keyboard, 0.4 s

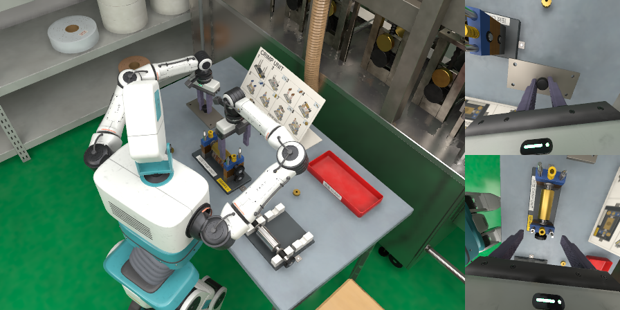R 13 1231 1046, 1 100 -1, 79 0 61, 100. L -112 1309 1343, 0 100 0, -84 0 54, 29. Base. Camera 1422, 0 77 64, 100 0 0

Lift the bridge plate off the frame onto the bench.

R> a2 f61 w1 L> a8 f69 w25 x29
